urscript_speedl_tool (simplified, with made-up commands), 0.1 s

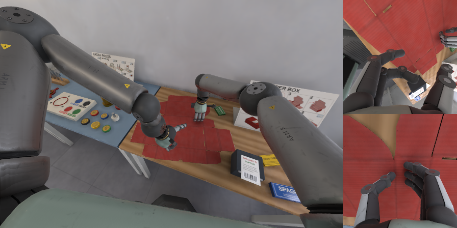R 184 620 526, 1 100 0, -1 0 -100, 19, tips 0 -19 145, 23 17 146, 0 18 146, -23 18 146. L 4 505 275, 26 93 27, 66 -37 65, 60, tips 0 99 130, 23 1 140, 0 22 97, -23 1 140. Base. Camera 640, 0 74 67, 100 0 0

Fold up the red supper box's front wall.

right: speedl(in_tool([0.000, 0.000, 0.000, 0.00, 0.00, 0.00]), a=5)
right: rq_move(191)
right: set_thumb([0.000, 0.000, 0.000])
right: set_index([0.000, 0.000, 0.000])
right: set_middle([0.000, 0.000, 0.000])
right: set_ring([0.000, 0.000, 0.000])
left: speedl(in_tool([-0.094, 0.004, 0.057, 0.05, 0.25, -0.56]), a=5)
left: rq_move(134)
left: set_thumb([0.000, 0.000, 0.000])
left: set_index([0.000, 0.000, 0.000])
left: set_middle([0.000, 0.000, 0.000])
left: set_ring([0.000, 0.000, 0.000])
set_base([0.000, 0.000, 0.00])
